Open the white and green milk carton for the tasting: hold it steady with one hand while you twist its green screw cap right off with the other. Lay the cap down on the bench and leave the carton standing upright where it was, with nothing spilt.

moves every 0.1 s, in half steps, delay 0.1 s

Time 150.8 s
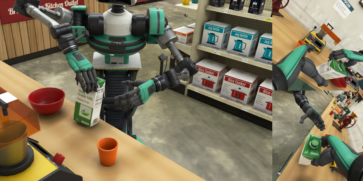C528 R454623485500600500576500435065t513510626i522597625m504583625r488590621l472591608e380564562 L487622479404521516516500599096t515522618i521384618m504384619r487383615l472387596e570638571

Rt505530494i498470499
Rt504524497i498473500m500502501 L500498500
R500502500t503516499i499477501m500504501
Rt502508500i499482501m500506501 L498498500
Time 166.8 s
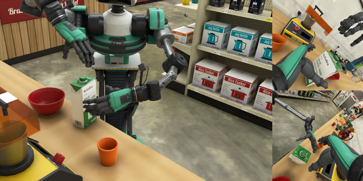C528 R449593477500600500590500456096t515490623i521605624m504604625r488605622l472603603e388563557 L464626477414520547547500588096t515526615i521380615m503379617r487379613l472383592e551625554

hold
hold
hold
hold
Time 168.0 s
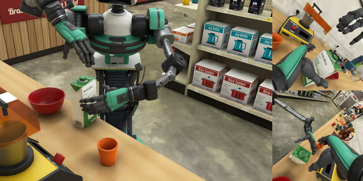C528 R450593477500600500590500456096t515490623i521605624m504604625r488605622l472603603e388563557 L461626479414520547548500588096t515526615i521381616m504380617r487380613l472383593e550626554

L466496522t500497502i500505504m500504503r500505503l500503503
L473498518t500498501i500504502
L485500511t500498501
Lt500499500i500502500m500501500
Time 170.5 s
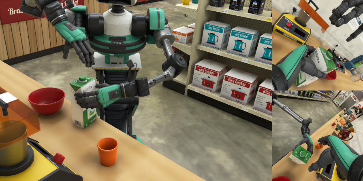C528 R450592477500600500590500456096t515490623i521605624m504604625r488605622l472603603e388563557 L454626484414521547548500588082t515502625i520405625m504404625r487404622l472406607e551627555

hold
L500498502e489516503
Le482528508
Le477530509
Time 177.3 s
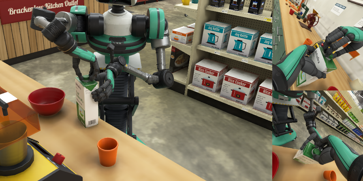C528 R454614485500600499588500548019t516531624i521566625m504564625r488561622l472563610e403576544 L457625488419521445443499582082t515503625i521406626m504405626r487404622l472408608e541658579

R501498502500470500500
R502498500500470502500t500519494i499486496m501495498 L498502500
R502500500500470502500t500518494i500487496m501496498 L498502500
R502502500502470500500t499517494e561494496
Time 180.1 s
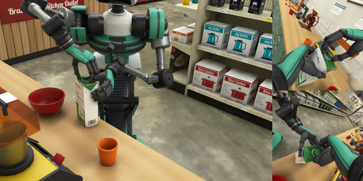C528 R454614485499600501599502483034t515522624i521571626m504571626r488572622l472574610e388563557 L457625488419521445444499583082t515503625i521406626m504405626r487404622l472407607e541658579

R500496500499562498500t500505500i500494500m500494500r500495500l500496500
R502496500498522500500t500505500i500494500m500494500r500495500l500496500
R500498498t500504500i500495500m500495500r500495500l500495500
Rt500499500i500498500m500499500r500495500l500494500
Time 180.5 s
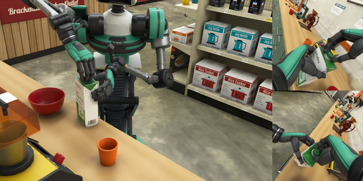C528 R454613486500600500580500440026t515526624i521566626m504566626r488568622l472571610e385554566 L457625488419521445444499583082t514503625i521406626m504405626r487404622l472407607e541658579

R498500500500500500500t501514496i500491497m500496498r500493500l500492500
R500500500500490500500t502524492i499487495m500494497
R500498500500452500500 Lt498458498r500507500
R500496498500414500500i499486496r500498500l501498499
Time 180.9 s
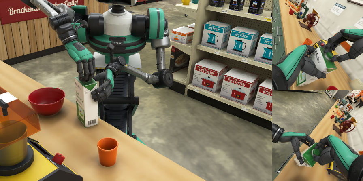C528 R454613486500600500581500442019t515529624i521564625m504563625r488560622l472562610e385555565 L457625488419521445444499583082t515503625i521406626m504405626r487404622l472407607e541658579

R499496496500394500500t502522493m501494498
R501496496500388498500t502523492i500484495
R504496499500388498500
R504498501500396498500t501520493i499486495
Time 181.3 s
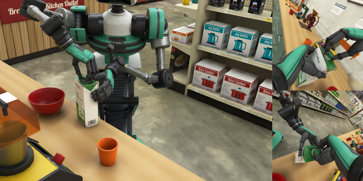C528 R454613485499600500600501507019t516530624i521564626m504563625r488558622l473560609e391567553 L457625488419521445443499582082t515502625i521406626m504405626r488404622l472407607e541658579

R504498501500422500500t500517495i499488496m500495498
R502498500500446500500t500515496i499489497
R500498500500458500500t500513496m500496499
R500500500500462502500i499490497
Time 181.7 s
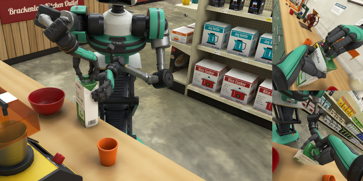C528 R454613485500600500582500557019t515529624i521564626m504563625r488558622l473560609e408574544 L457625488419521445443499582082t515502625i521406626m504405626r488404622l472407608e541658579

R502502500501464502500t501512497m501497499e570512490
R502500500500468502500t501510497i499491497e569502496 Le501500502
R502498500500480502500
hold
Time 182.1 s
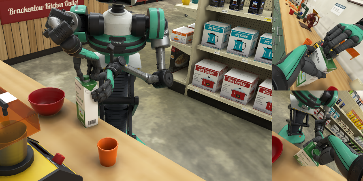C528 R454613485500600500561500579020t515529624i521564626m504563625r488558622l473560609e421576542 L457625488419521445443499582082t515502625i521406626m504405626r488404622l472407608e541658580

Rt501513496i500490497
Rt501516496i500489497m500496498
R500498500t501517495m500495498
R502494500t501518495i499488496m500494498r500499500l500499500e509488504 Lr500508501l501501501e500502500
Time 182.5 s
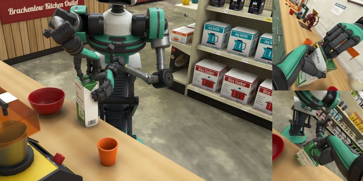C528 R454613485500600500559500581020t515529624i521564625m504563625r488558622l473560609e423576542 L457625488419521445443499582082t515502625i521406626m504405626r488404622l472407608e541658580

R500488500500502500500t501514497i499489497m500495499e515482508
R500482500500510498500t501511498i499491498m500496499e502480507 Le505498497
R500476500500518498500t502510498e482480508
R498474501500528500500t502509498i499493498m500497499e463472509
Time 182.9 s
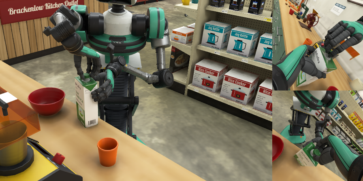C528 R455610485500600500561500579019t514529624i522564626m504563626r488557622l473559609e425573543 L457625488419521445443499582082t515502625i521406626m504405626r488404622l472407608e541657579

R500466500500530500500t502507498i499494498e459470515
R500480500500520500500t501507498m500498499
R500490500t501506498i499495498
hold
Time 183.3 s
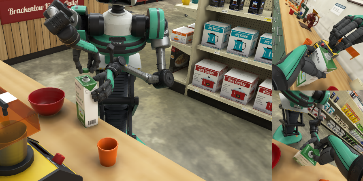C528 R454605486500600500574500567020t515528624i521563626m504562625r488557622l473559609e418568545 L457625488419521445443499582082t515502625i521406626m504405626r488404622l473407608e542658579

Rt501508499
R497500497498504500500t501512497i500493498m500498499 Lt498472501i501517501m500509500r500505500
R489496493492518498500t501513497i500492498m500497499e456484512 Lt499494501i500504500m500502500r500501500
R482492489486530497500t501512497e427478519 Lt500501500i500499500m500499500r500499500l500499500
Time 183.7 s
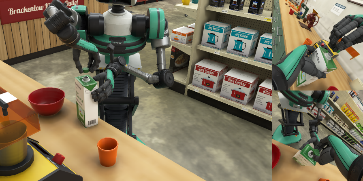C528 R454605485500600499575500566020t515528624i521564625m504562625r488557622l473559609e417567545 L457625488419521445443499582082t516503625i521406626m504405626r488404622l473407608e542658579

R470488480484534496500t501512497i499491498e428482524 Lt499501500i500499500m500499500r500498500l500498499
R460490470483534496500t501513497e439488522 Lt499500500i500499500m500498500r500498500l500498499
R450498459485534494500e447504514 Lt498500500i500499500m500498500r500498500
R443506453487534493500t501508498i500493498m501497499e453514509 Lt498505498i500492499m500492500r500493500l499492496
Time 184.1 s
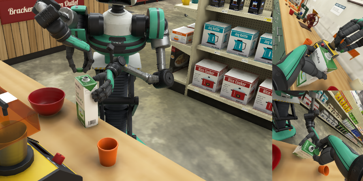C528 R448604481501599489588505547020t515529624i521564626m503563625r488557622l473559609e404564549 L457625488419521445443499582089t517507625i521403625m505402626r488402622l473407608e542658579

R441520448493534494500t501507498e469522501 Lt498513494i500485496m499487497r500488497l499484491
R444538451499532496500t501506498 Lt498520489i500481491m499484493r500487495l499481488
R456558460505530495500t501508498 Lt496513493i500489493m500488493r500490495l500486491
R468574470511528497500t501510498 L503498503t500504498i500495497r500492496
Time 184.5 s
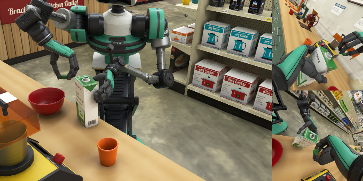C528 R436608470501599483597503524020t515528624i521563626m504562625r488557622l473559609e397568549 L457626488419521445443500582096t515519619i521388621m504389623r488390620l473395602e542658579

R480588479515526497500m500498499 L514494510e523496499
R491596487515522499500 L528490519m500499500l499496497e536496505
R497598495514512501500t501509498e499552485 L540486528i500501500r500499499e542500514
R500598498512504501500t501510498m500497499e509556482 L547484536e546502522
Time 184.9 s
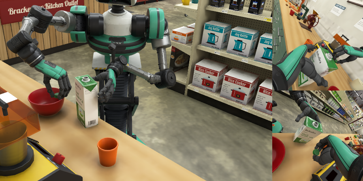C528 R431626466501600493600500505020t515528624i521563626m504563625r488557622l473559609e396577546 L460625490419521445443500582096t515523617i521382618m504383619r488382616l473388597e545657579

R500596498508500500500t501508498m500498499 L552482541
R500590498504500501500i499494498 L553476544
R500582500 L554476548
R500572500 L552474550e551494529
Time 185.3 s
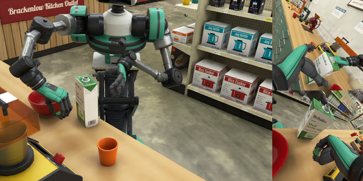C528 R431646466500600500600500503020t515528624i521563626m504562625r488557622l473559609e399588543 L470621498419521445443499582096t515523617i521383618m504382619r488382615l472386595e555658585

R500558500t501510498 L548472549e549490526
R502544500i500493498m500497499 L542472545e544490523
R500532500 L534476537
R500522500 L524482528
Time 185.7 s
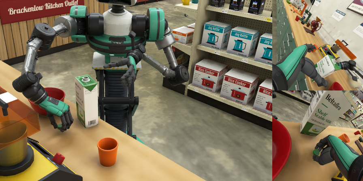C528 R431659466500600500600500503020t515528624i521564626m504563625r488557622l473559609e400594542 L481616508419521445443500582096t515523617i521383618m504382619r488382615l472386595e565656590

L513488515
R500502500
hold
hold
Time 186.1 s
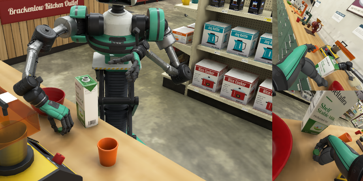C528 R431662466500600500600500503020t515528624i521564626m504562625r488557622l473559609e400596542 L484613512419521445443500582096t515523617i521383618m504382619r488382615l472386595e568656592

hold
Rt501508498i499494498m500498499
Rt500504499i500497499m500499499
Rt500499500i500501500m500501500
Rr500501500l500501500
Rt500498500i500502500m500502500r500502500l500502500
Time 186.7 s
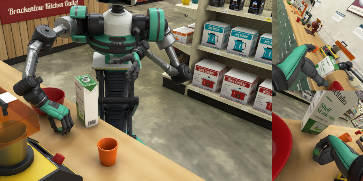C528 R431662466500600500600500504021t515527624i522564626m504563625r488557622l473559609e400596542 L484613512419521445443500582096t515523617i521383618m504382619r488382615l472386595e568656592

Rt500498500i500502500m500502500r500503500l500503500
Rt500496500i500504500m500504500r500505500l500505500
Rt500493500i500507500m500508500r500513500l500511501
Rt500495500r500513500l500512501
